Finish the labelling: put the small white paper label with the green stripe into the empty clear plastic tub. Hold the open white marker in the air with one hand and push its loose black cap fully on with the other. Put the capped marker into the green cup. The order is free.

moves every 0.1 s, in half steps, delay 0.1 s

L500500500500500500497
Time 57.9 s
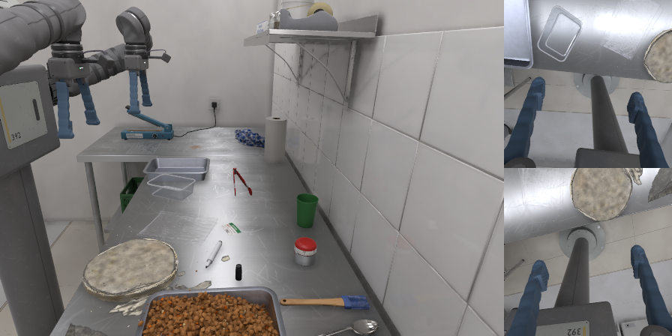C521 R395552439500600500503500400124e398509359 L409552512500600500503500400124e383506589

L514514493500498500500
L537536483500492498492
L563560470500488498500
L583576461502484498489
L592586456502484496500
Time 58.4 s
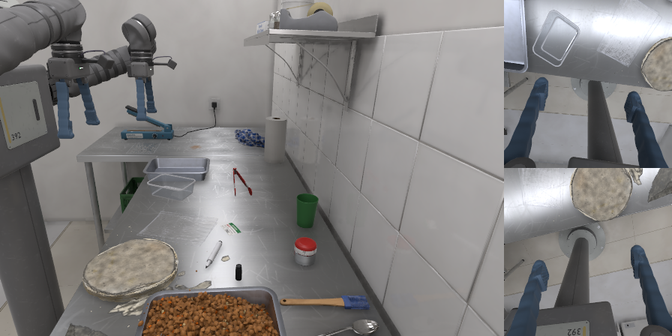C521 R395552439500600500503500400124e398509359 L415558509500600500508500400112e387509587

L596590454502482496495
L596592454500482494500
L598592454500482494496
L598592454500482494500
L598592454500482496495
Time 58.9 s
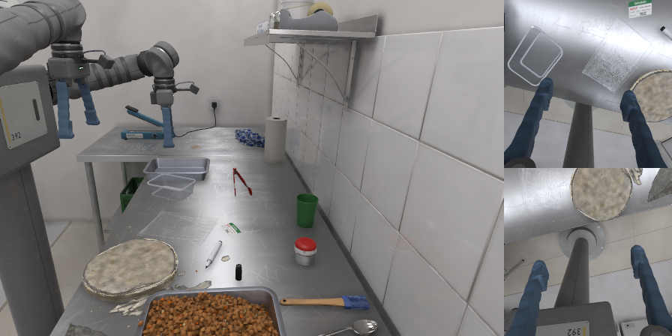C521 R395552439500600500503500400124e398509359 L436577499502600502521501402103e399518575

L598590454500482494500
L596592454500482494496e541560430
L596592454500482494500e539562424
L596592454500482494495e535562419
L598592454502482494500e531560413
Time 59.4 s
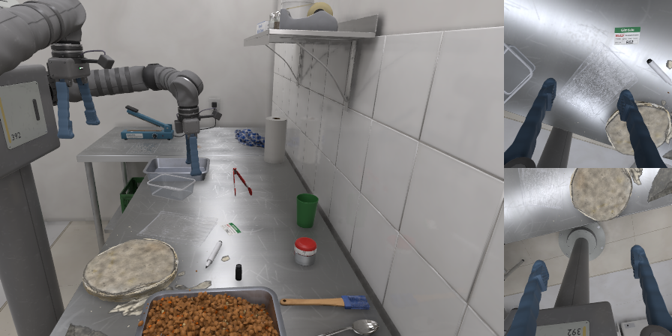C521 R395552439500600500503500400124e398509359 L456597489504600502533501406089e408529560

L598592454502482494497
L594592456500482494500
L590594458500484494500
L581596465500486494500
L569600471500488494500
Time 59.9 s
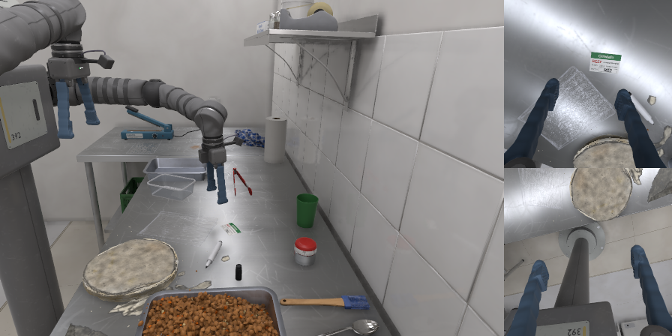C521 R395552439500600500503500400124e398509359 L476616480505600504545501411086e414541539

L551598480500490496500
L536590489500494496497
L520568495
L510538500
hold
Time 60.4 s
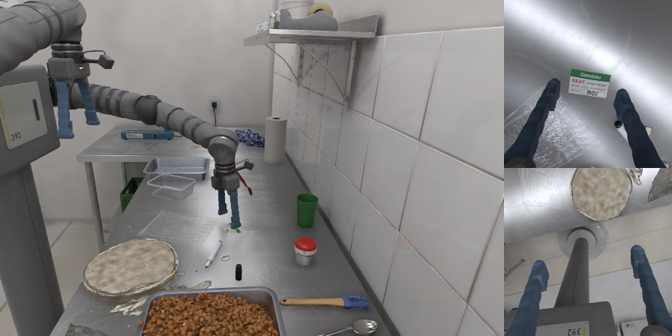C521 R395552439500600500503500400124e398509359 L485635477507600504550500413083e413553521

hold
hold
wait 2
L502514500
L504528500
L504536500
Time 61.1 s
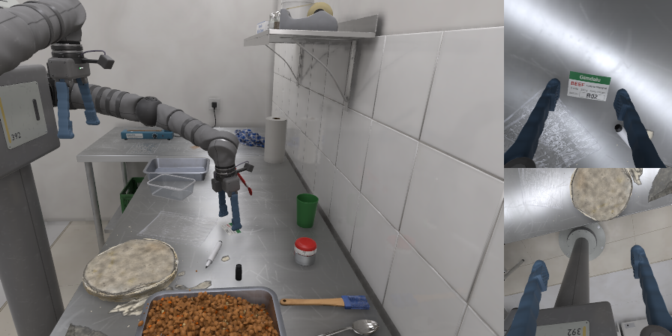C521 R395552439500600500503500400124e398509359 L485636477507600504550500413083e413555521

L504534500
L502526502
L502518500500500500460
L500508500500500500460
L500508500500500500490
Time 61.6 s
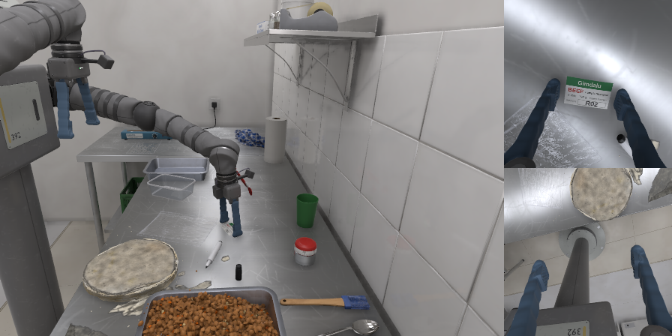C521 R395552439500600500503500400124e398509359 L486642477507600504550500413083e412558517

L500506500500500500490
L500508500500500500490
L500508502500500500490
L502506498500500498490
L500506498502500498460
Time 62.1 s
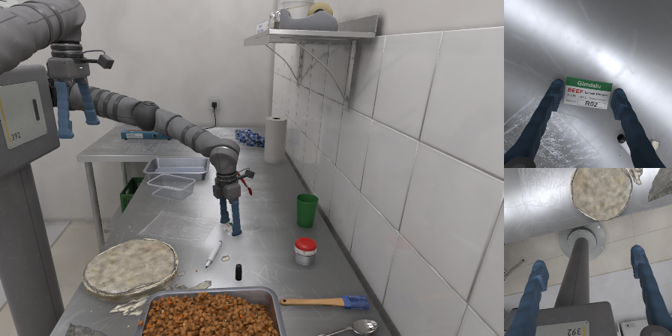C521 R395552439500600500503500400124e398509359 L486641477507600504550500413068e412558517

R502502500500502500495 L498498502
R520516501500512500500 L498470502
R538534500500524500488 L498436504
R556550502500536500500 L492400510498498500500
R566558499500544500493 L479388523498494502500e513438578
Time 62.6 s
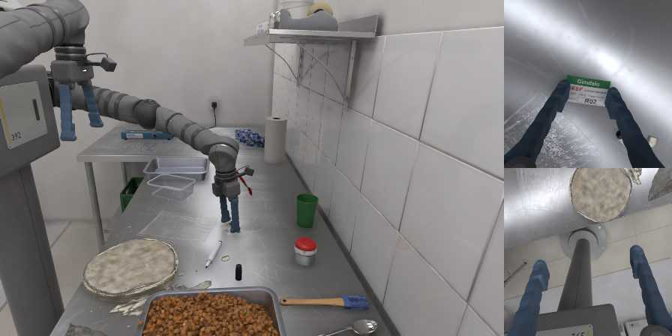C521 R397555439500600500497500400113e399511359 L486637477508600505550500413046e413555519

R572564499500546500500 L456404546498490502500e504448612
R574566499500548500493 L433430567498486502500
R574566501500548498500 L415464585500484502500
R576564501500548498493 L406486594498482504500
R576566501500548498500 L402500598498482504500
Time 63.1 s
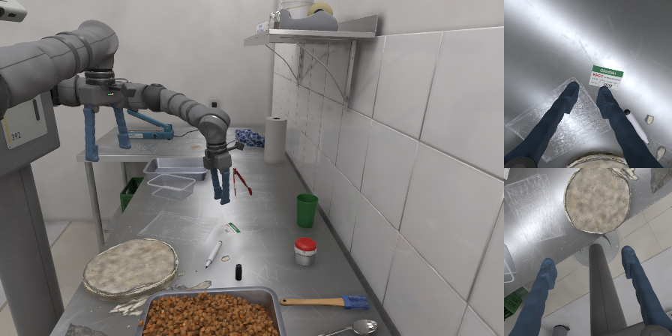C521 R412568439499600500464500407099e401519358 L476620487508600504556499417028e413545543

R574566501500548498494 L400506598498480504500
R574566501500548498500 L400508598498480504500
R574566501500548498493 L400508598500480504500
R576566501500548498500e517550517 L402508600500482504500e432510613
R574566501500548498493 L402508598500482504500
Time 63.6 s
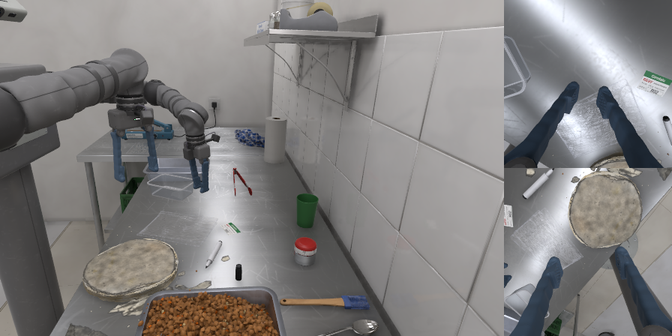C521 R429582439499600500433500425079e405528360 L455620507506600504567499426028e403545572

R574566501500548498500 L402508598498480504500
R574566501500548498494 L402510598498480504500
R574564501500548500500 L402508598498480504500
R576564499500548498493 L404508596500482504500
R574566499500548498500 L415506583500484504500
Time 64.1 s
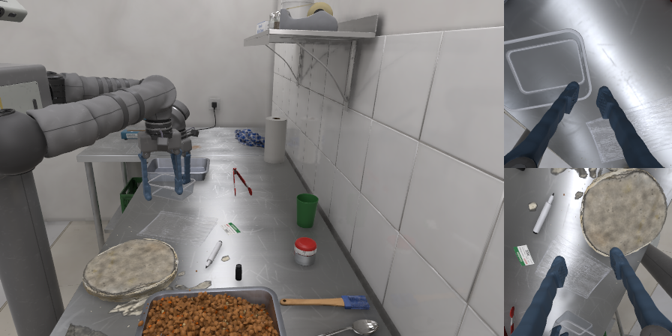C521 R445596440499600500411500454066e408538365 L435622528504600503577499436028e386547595

R574566499500548498493 L431506567500488504500
R574566501500548498500 L458504542500492502500
R576566501500548498494 L479502521500496502500
R574568501500548498500
R574572501500548498495e512550550
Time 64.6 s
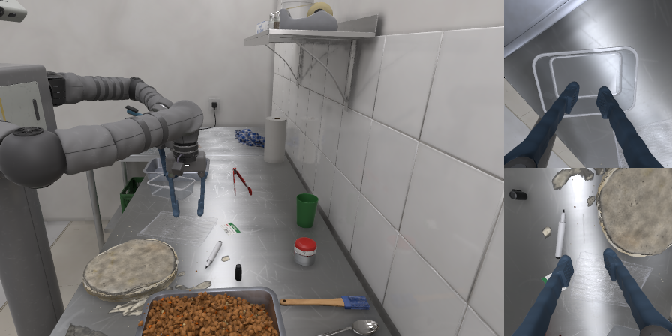C521 R460610440499600500401499488046e411547373 L422623541503600503582500443028e371546606

R568582501500544498500e508556552
R560592502500538498500
R542592500500528498500
R526582501500516498500
R512554502500508498500
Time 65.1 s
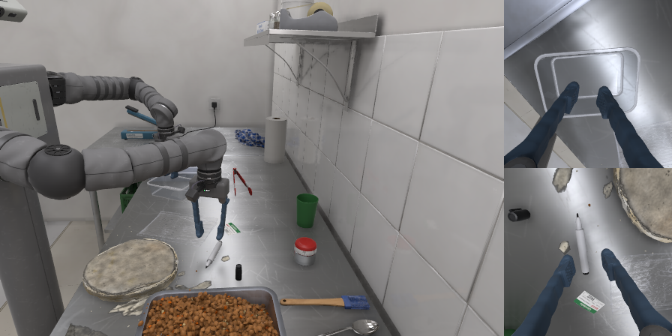C521 R474628440499600500402499519041e413558384 L421623541502600504582500443028e371546606

R504528500
hold
R500502500
hold
hold
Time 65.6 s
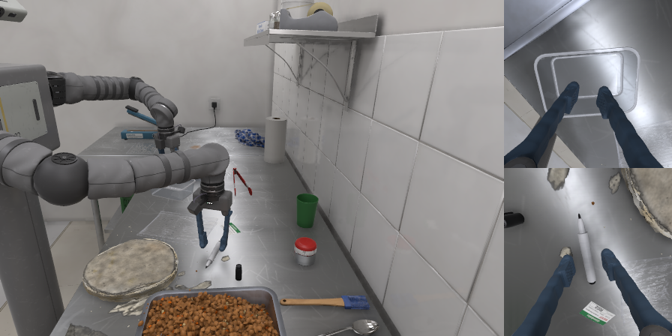C521 R476635440500600500402500522041e413562386 L421623541502600504582500443028e371546606

R500514500500500500495
R500528500500498500492 L504500496500500500505
R502538500 L523500477500504500500
R502538500500498500489 L546500452500510500512
R502528500 L569500429502514498500
R500518500500500500470 L583500413502516498517
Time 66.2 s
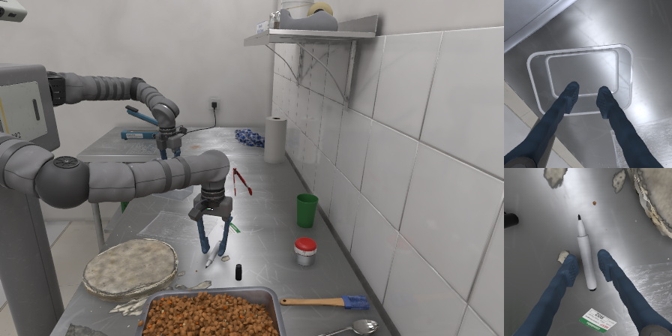C521 R476640440500600500402500521030e412564387 L425623538502600503581500441030e375546603

L590500404502518498500
R500498500 L594500402500518498507
R500470498 L594500402500518498500
R498440498502504500500 L594500402500518496507
R492420492504514506500 L594500402502520496500
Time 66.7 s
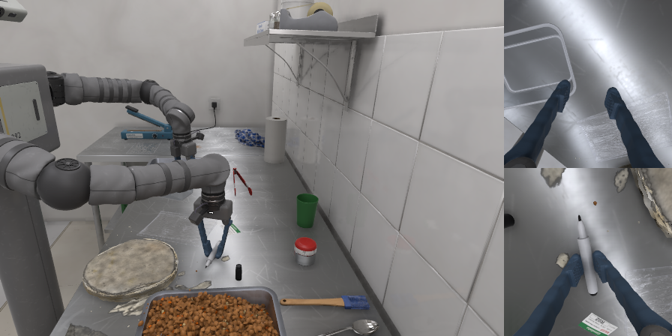C521 R476641440499600500402500521014e412565388 L443623519503600504573501431054e395547584

R484422489508524512500 L594498402502520496507
R477442483511534516500e495486470 L594500402500520496500
R475464481513538518500 L594500402500518498507
R473482481513540520500 L594502404500518496500
R473486481515540519500 L594504404502518496506
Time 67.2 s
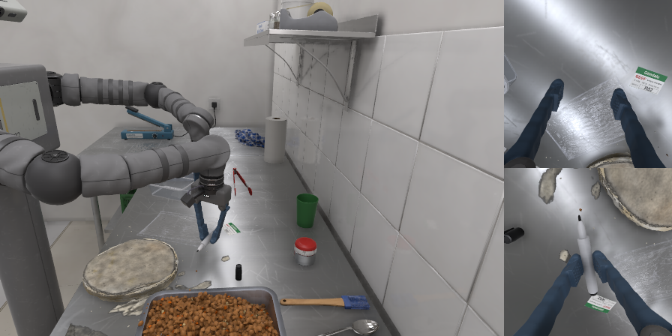C521 R473627437493600506408491538014e412560381 L464623498505600504562501422075e409546559

R473486481515540517500 L589518410502518496500
R473488481513540518500 L583538419500516496500
R473488481513540520500 L566564439500512496500
R473488481513538520500 L549584462500508496500
R473488481515540519500 L529586483
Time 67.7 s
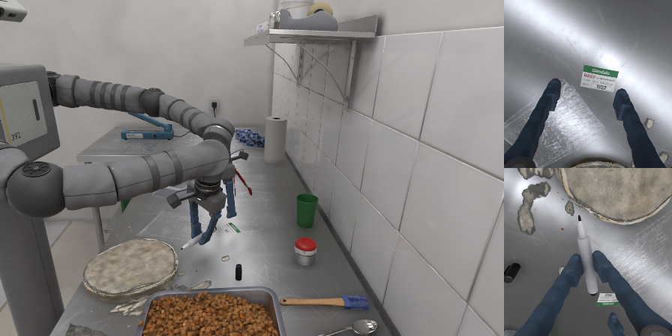C521 R467624433484597520425475562014e408562374 L482628479506600504552501415081e414550529

R473488481515540517500 L516578495500502498503
R475486481513540518500 L506554502
R475486481513538518500 L502532502
R477488485513534518500
R483492487511528514500
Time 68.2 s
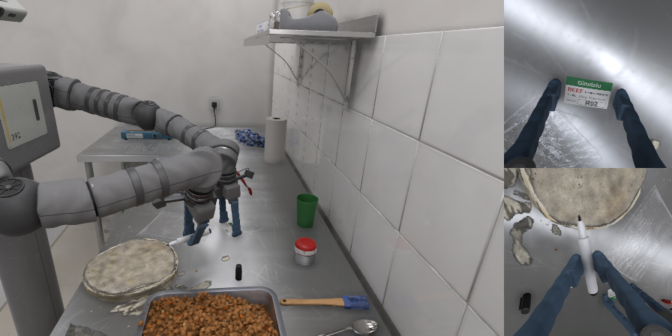C521 R461621429479592535450460577014e403566365 L485642477507600504550500414081e412558518

R490496492 L500510504500500500497
R496498496502508504500
hold
L500510504502500498508
hold
